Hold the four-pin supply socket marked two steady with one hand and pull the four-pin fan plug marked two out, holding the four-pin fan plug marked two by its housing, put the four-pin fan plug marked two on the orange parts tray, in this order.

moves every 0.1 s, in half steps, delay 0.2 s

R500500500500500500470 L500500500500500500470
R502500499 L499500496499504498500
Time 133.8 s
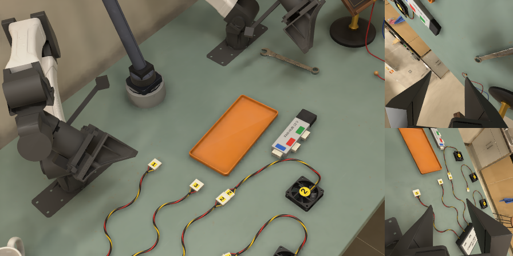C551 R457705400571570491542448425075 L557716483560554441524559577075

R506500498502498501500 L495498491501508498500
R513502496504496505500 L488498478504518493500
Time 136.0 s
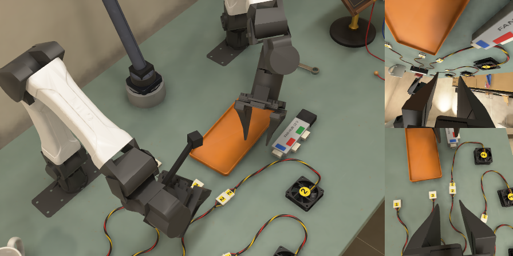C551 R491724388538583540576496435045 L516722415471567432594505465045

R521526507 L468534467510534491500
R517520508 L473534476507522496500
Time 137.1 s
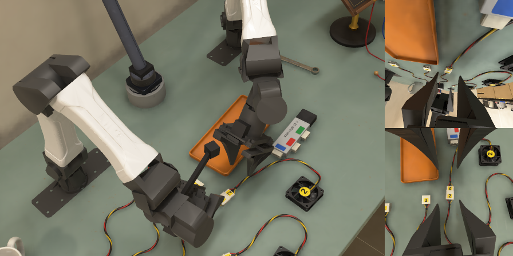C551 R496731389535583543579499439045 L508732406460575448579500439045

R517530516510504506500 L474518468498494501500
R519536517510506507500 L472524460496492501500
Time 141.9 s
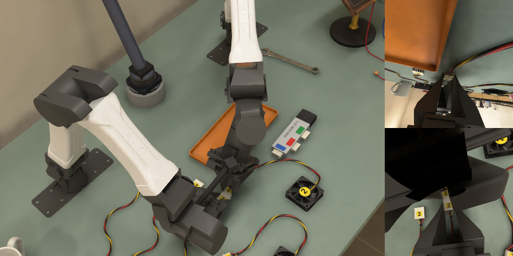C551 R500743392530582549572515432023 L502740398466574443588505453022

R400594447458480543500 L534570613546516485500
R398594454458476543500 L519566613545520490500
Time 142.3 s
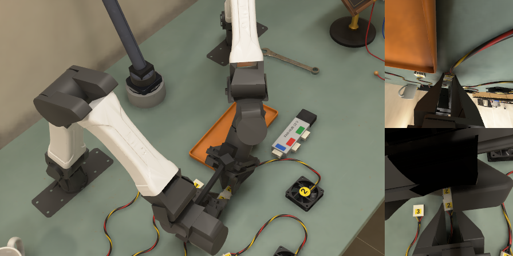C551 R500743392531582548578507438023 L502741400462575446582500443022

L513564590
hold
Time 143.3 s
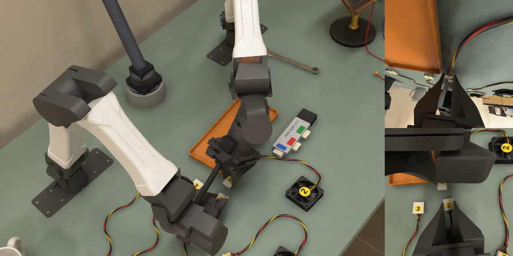C551 R500742392532582548581504441031 L502737404457578455575503434022

R489508497 L474416526491570498500
R488502495 L467442536494572500500
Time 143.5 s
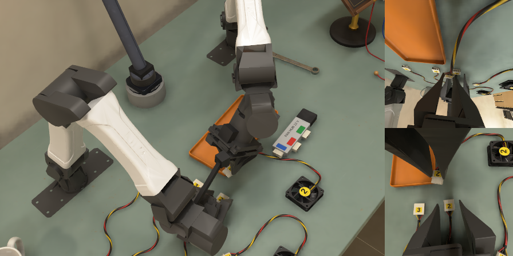C551 R500741393533580550581503441045 L503728408450580466560503420022

R490488494 L466478551499570498500
R491460490 L473516561507568494500
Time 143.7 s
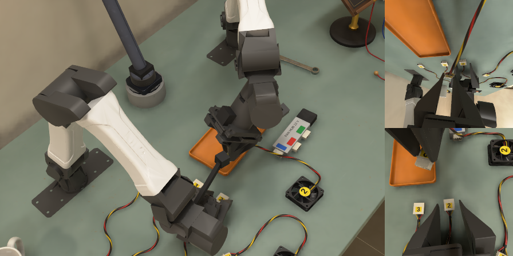C551 R500741393532581549581503441045 L501721409446580473544500410022

R493432481 L482538563509564493500
R488410464 L486546556505558495500
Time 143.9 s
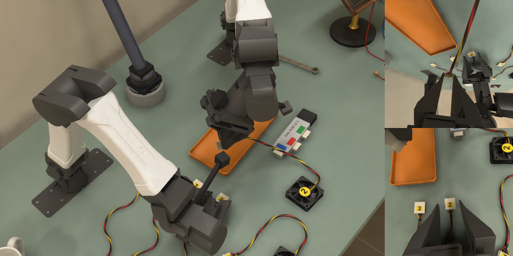C551 R499741393530582549581506441045 L498718416442581489517498401022

R478404450 L488550545501550496500
R468416445 L489550528498534494500
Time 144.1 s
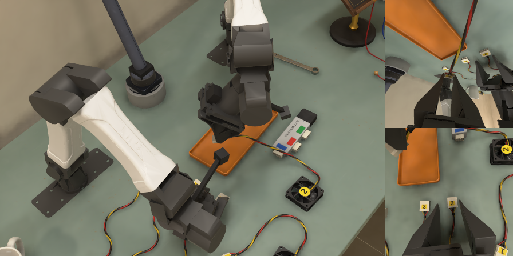C551 R498734391529582549581507441045 L497721421443582502496500400022

R467434449 L494544514495518495500
R472452460 L496536507495508497500
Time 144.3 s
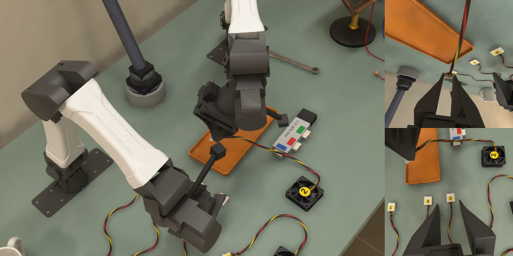C551 R496728388530582549580506441045 L496724424444583508484499401022

R482466472 L500522506
R491480484 L501504502
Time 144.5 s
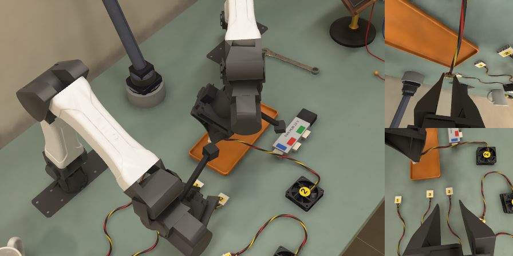C551 R493722383530582549580506441045 L495728425446583511477498403022

hold
hold
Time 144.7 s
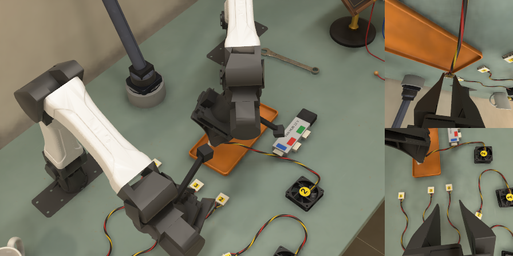C551 R491719381530582549580506441045 L495732426446583512477498403022

hold
L503498495493502498500
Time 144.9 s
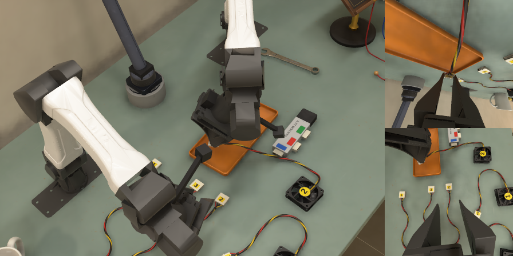C551 R491718380530582549580505441045 L495732426446583512477499403022

L505506495
L506516498
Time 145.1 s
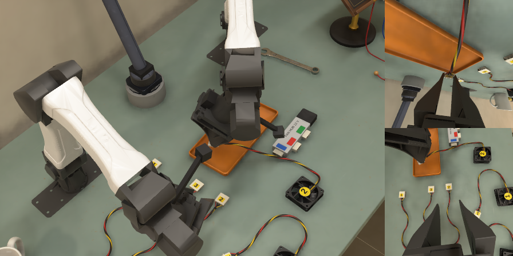C551 R491718380530582548580505441045 L495732426446583512477499403022

L506526500496500499500
L505534503498500499500
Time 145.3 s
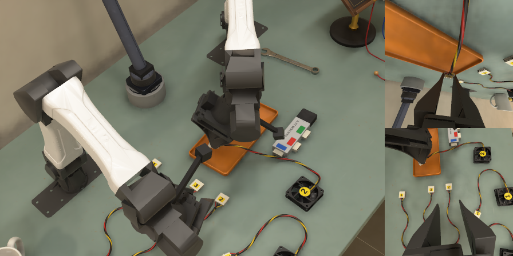C551 R491718380530582548580505441045 L495734426446583511477498403022

L505538503499500498500
R496496495 L505534503501500498500
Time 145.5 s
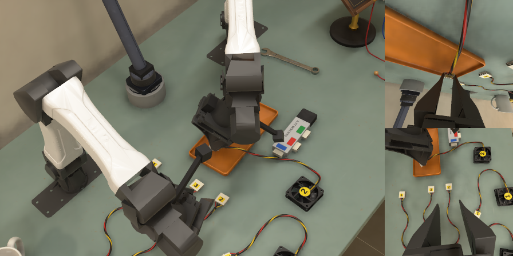C551 R491718380530582548580505441045 L496737427446583511477497403022

L505530503
L505528503
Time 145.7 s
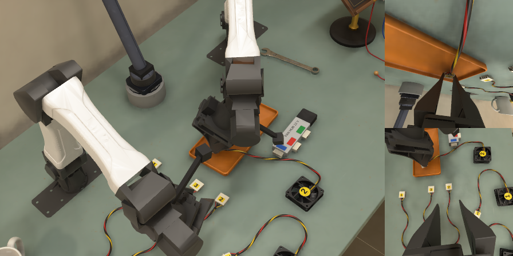C551 R491718380530582548580505441045 L495740427446583510476497403022

hold
L507520504
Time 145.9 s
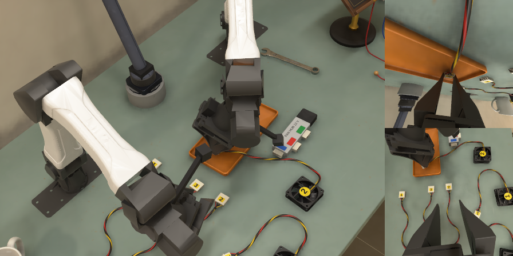C551 R491718380530582548580505441045 L495741427446583510476496403022

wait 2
L505520505503500497520
hold
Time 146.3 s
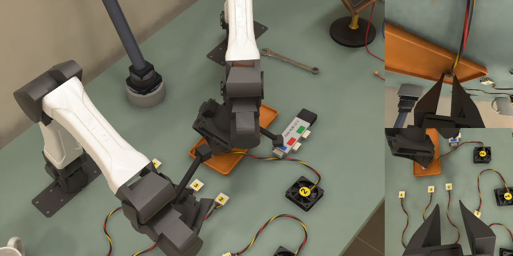C551 R491718380530582548580505441045 L496741427446583510477497403022

hold
L506520507
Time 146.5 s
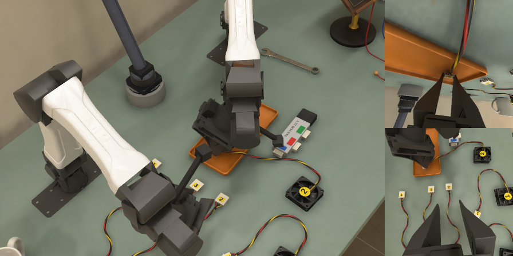C551 R491718380530582548580505441045 L495741427446583510476496403033

L505510505503500497500
L505492505502500499500
L505470503
L506450500
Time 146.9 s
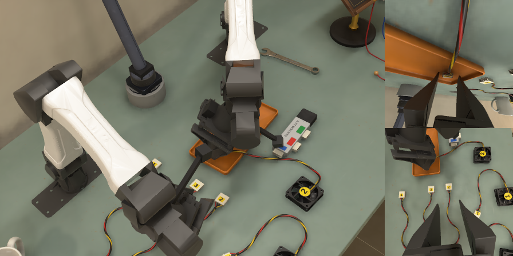C551 R491718380530582548580505441045 L495741426445583510477496403042

L510428493
L520410488
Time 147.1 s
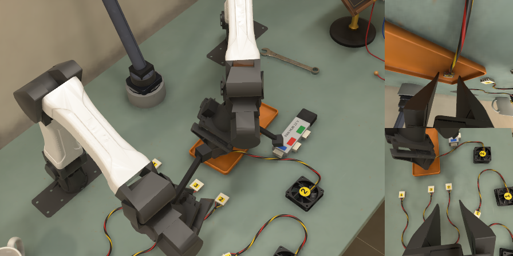C551 R491718380530582548580505441045 L495739428445583512476498403042

L526402489
L530408489
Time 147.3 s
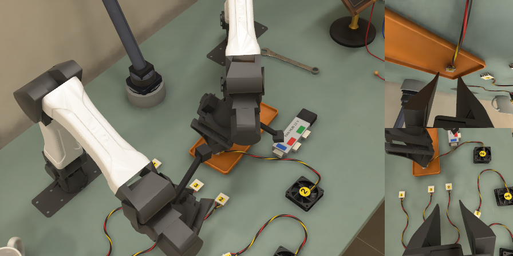C551 R491718380530582548580505441045 L496735427445583513476499403042

L526428495493500498500
L518460497
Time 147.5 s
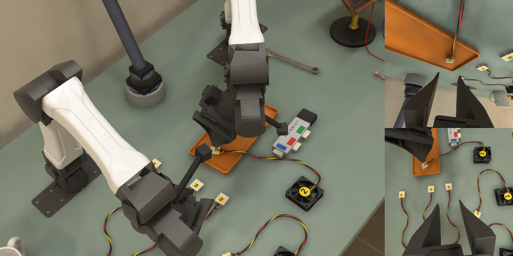C551 R491718380530582548580505441045 L498727426445583512477498403042

hold
L506488500
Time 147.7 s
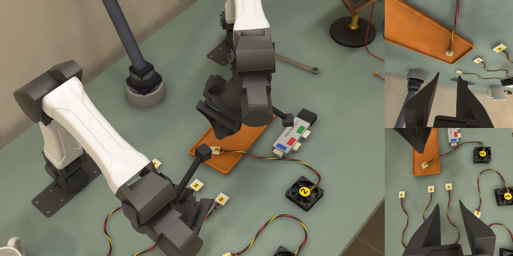C551 R491718380530582548580505441045 L500720425445583510477496403042

hold
hold
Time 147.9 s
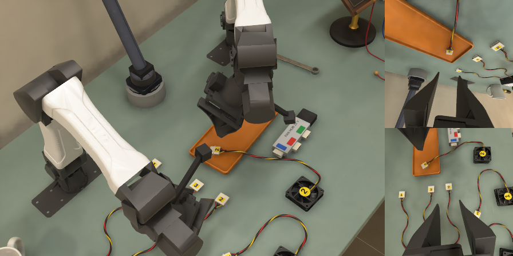C551 R491718380530582548580505441045 L501719425445583510477497403042

hold
hold
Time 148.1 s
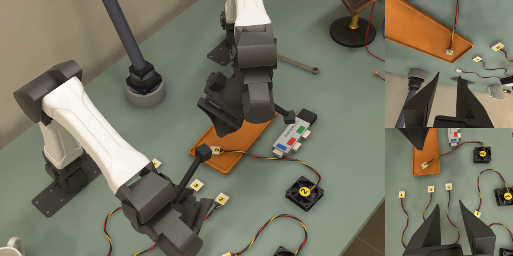C551 R491718380530582548580505441045 L500719425445583510477497403042

hold
hold
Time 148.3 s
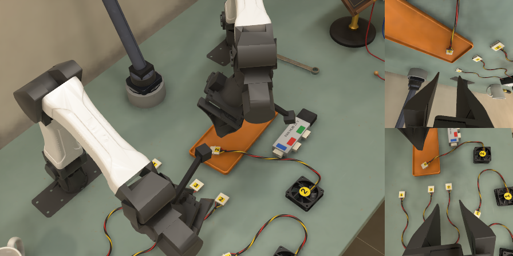C551 R491718380530582548580505441045 L501719425445583510477497403042

hold
hold
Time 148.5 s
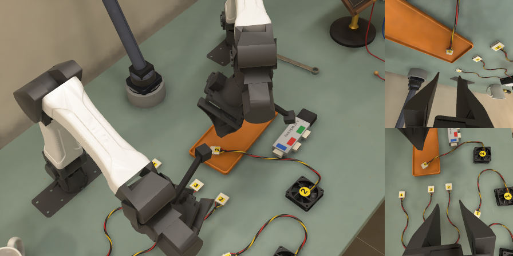C551 R491718380530582548580505441045 L501719425445583510477497403042

done
